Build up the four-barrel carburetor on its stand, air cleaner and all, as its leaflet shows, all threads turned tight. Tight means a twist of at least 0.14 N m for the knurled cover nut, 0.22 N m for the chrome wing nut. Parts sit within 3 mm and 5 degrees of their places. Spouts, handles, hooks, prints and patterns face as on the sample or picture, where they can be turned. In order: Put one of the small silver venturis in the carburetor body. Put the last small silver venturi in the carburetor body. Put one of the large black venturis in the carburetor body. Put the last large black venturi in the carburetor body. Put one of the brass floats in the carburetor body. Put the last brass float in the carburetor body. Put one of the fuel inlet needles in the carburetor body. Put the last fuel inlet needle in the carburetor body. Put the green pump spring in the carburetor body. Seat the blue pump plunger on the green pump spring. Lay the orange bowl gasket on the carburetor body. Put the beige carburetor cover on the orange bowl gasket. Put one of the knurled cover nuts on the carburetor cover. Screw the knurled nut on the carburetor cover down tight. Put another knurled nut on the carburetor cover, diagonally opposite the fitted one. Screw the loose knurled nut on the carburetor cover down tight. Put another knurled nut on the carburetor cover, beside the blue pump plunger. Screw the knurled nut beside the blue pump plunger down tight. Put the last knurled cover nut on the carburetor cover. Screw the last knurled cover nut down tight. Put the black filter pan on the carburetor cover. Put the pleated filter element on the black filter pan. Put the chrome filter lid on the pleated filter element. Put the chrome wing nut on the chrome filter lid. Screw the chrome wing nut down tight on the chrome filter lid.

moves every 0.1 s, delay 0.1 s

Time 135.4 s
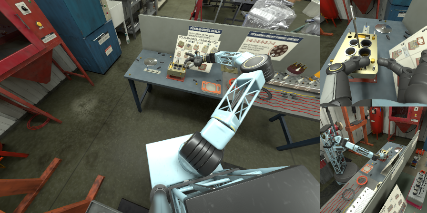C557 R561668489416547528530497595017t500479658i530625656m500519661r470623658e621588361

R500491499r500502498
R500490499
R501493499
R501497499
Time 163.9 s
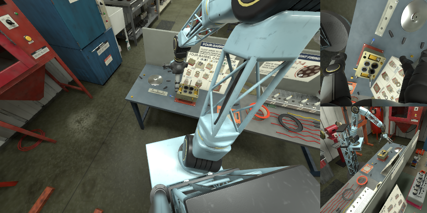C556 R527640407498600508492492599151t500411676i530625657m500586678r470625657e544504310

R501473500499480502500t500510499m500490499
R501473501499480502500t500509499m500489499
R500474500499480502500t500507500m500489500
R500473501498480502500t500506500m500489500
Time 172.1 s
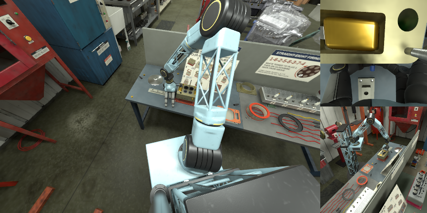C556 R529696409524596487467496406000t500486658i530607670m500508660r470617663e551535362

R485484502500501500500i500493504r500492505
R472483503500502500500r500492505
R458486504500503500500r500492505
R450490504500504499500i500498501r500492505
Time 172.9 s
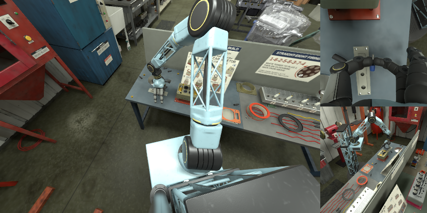C556 R500687412524596486461496408000t500486658i530598675m500508660r470600674e536537365

R447497506500504500500
R446497505500504500500
R446499505500503501500
R447501505500503501500
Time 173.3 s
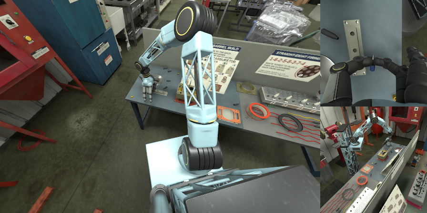C556 R481686415524596485456497410000t500486658i530598675m500508660r470600674e528541368

R450504505500503500500
R454509504500504500500
R465515503
R478518502501502501500
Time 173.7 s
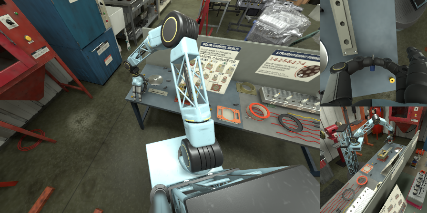C556 R458688417523596483452496413000t500486658i530598675m500508660r470600674e514552373

R490516501
R497511500
R501506500
R501502500
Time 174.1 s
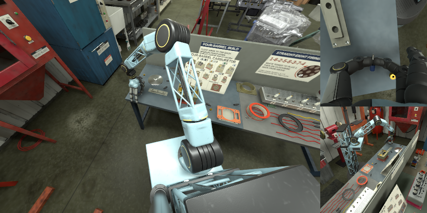C556 R454694417522596484451496413000t500486658i530598675m500508660r470600674e511555375

hold
hold
R500501500
R500503500
R500505500
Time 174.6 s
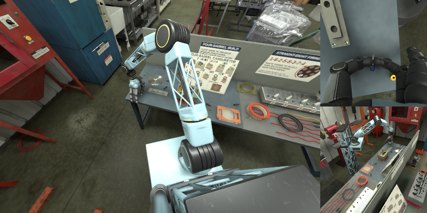C556 R454694417522596484451496413000t500486658i530598675m500508660r470601674e511555375

R501505500
hold
hold
hold
Rt500503499m500496498r500499501
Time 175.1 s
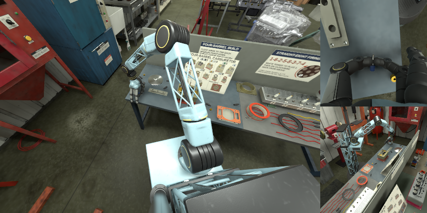C556 R454696417522596484451496413000t500486658i530598675m500508660r470602673e511556376

Rt500499500m500499500r500499500
Rm500501500r500499500
Rr500499500
Rt500498500m500502500
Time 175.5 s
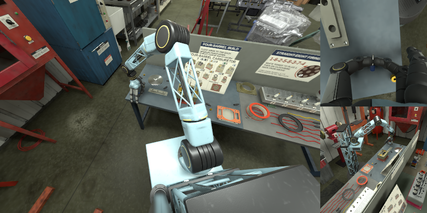C556 R454696417522596484451496413000t500486658i530598675m500508661r470603673e511556376

Rt500498500m500502500r500499501
Rt500495500i500502499m500506500r500500501
Rt500494500i500514492m500508500r500509495
Ri500516490r500515490
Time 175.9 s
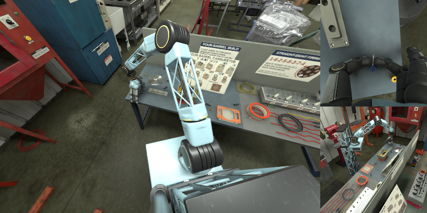C556 R454696417522596484451496413006t500483658i530599675m500512660r470605672e511556375

Rt500498500i500515490r500512491
Ri500511491r500506495
Ri500511491r500505496
Ri500509493
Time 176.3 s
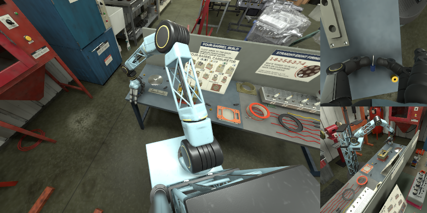C556 R454696417522596484451497413014t500480658i530615665m500517661r470614666e511556375

Ri500506495
Ri500503498r500505496
Rr500505496
Ri500503497r500505496
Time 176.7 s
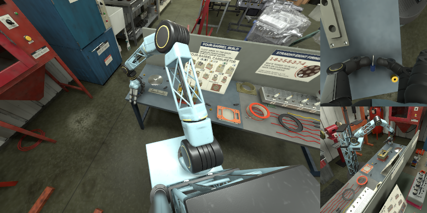C556 R454696417522596484451497413014t500480658i530623659m500518661r470618663e511556375

R500500500501500502500i500503497r500505495
R500499499503500506500
R502498499506500510500i500503497
R503496499508500514500
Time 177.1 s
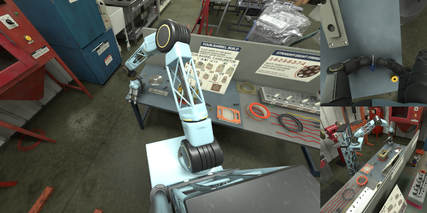C556 R454696417517598486451497413014t500480658i530622659m500518661r470624658e515552374

R502497499509501516500
R503496499510501517500
R503498499510500518500
R503499499510500518500
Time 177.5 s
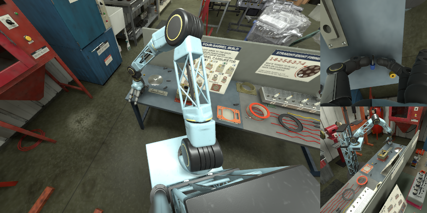C556 R454695417499600498451497413014t500480658i530622659m500518661r470625657e523545370

R503500500508500515500
R502500500506500511500
R501500499503500507500
hold
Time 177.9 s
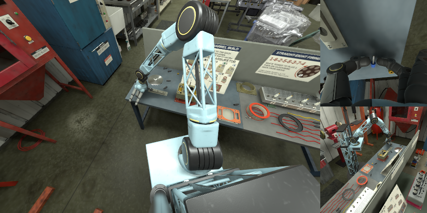C556 R455695417479597509451498413014t500480658i530622659m500518661r470625657e532540367

hold
hold
R501503500
R501505500t500502500i500502498m500498500
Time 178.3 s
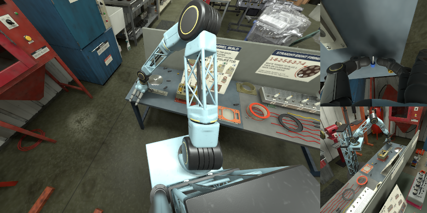C556 R455695417476597510451497413014t500480658i530622659m500518661r470625657e533540368

R501504500t500505500m500494500
hold
R500500500t500505500i500503497m500494500
Rt500504500m500494500
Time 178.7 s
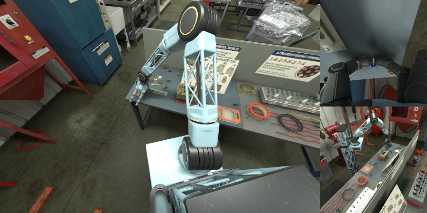C556 R455696417476597510451497413006t500484658i530621660m500513661r470625657e533541368

Rt500504500m500494500
Rt500504499
Rt500501499m500499499
Rt500501498i500503497m500496497r500499501
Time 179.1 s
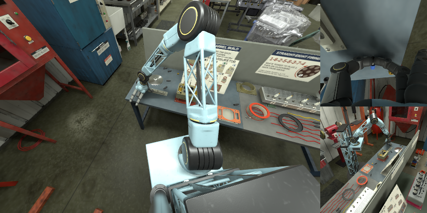C556 R455696417476597510451497413000t500487659i530621661m500509661r470625657e533541368

Rt500502498i500501499m500494496r500496504
Ri500498502r500494505
R500499500t500504498i500496503m500493497r500493506
R500495500i500495504m500493496r500492506
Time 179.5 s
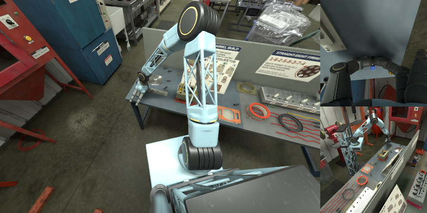C556 R455696417476597510451497413000t500486658i530618663m500508660r470620660e533541368

R501490500500500499500t500505497i500494505m500492495r500492506
R504482500498499496500i500492506r500492506
R508475499496498492500i500494504r500492505
R515471498494497488500r500492505
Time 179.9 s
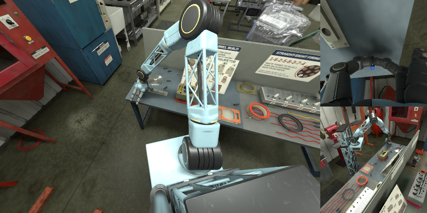C556 R456691417479597508452497412000t500486658i530611669m500508660r470612667e534539367

R522471496493496484500i500499501r500492505
R527474495492496482500r500492505
R530477495492496482500r500492505
R533480495492496482500
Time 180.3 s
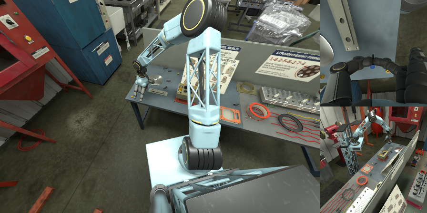C556 R467679415503600497457499410000t500486658i530607671m500508660r470601674e534534362

R534481495492496481500
R534483494493496481500
R534484494493496481500
R536484494493496480500
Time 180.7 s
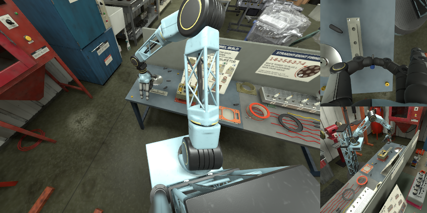C556 R482672412527595488462499408000t500486658i530608670m500508660r470598676e530533360

R535484494493497480500
R535485493494497480500
R535485494494496481500
R536485494495496480500
